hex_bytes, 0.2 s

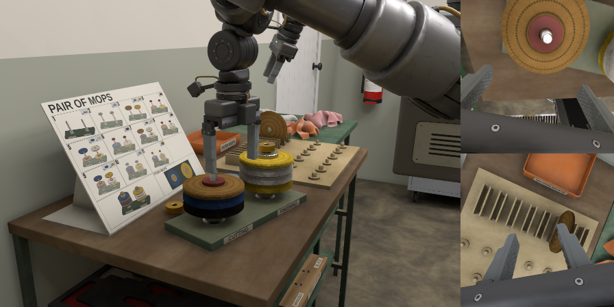R 123 134 1325, -37 91 18, -13 -24 96, 50. L 5 241 777, 0 100 0, 67 0 74, 110. Camera 405, 0 28 96, 100 0 0

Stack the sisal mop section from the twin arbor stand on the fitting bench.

8008008008008008008AB7FC8037FC7FB80B7F5000
